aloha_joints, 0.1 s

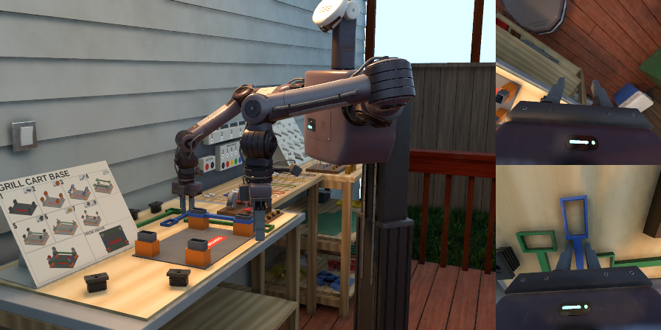R joints 88 72 -123 75 -56 8 50, 422 -535 24, 0 0 -100, -71 70 0, 25. L joints 117 62 -123 112 -77 8 123, 438 303 196, 0 0 -100, 25 97 0, 52. Torso joints 797. Base. Camera 847 1399 564, -32 -93 -18, -94 33 0
[2.044, 1.075, -2.148, 1.948, -1.343, 0.144, 2.139, 0.48, 1.536, 1.258, -2.140, 1.311, -0.980, 0.133, 0.877, 0.23, 0.797, 0.000, 0.000, 0.000]

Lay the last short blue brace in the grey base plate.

[2.044, 1.075, -2.148, 1.947, -1.343, 0.144, 2.139, 0.48, 1.534, 1.255, -2.140, 1.307, -0.980, 0.136, 0.876, 0.08, 0.797, 0.000, 0.000, 0.001]
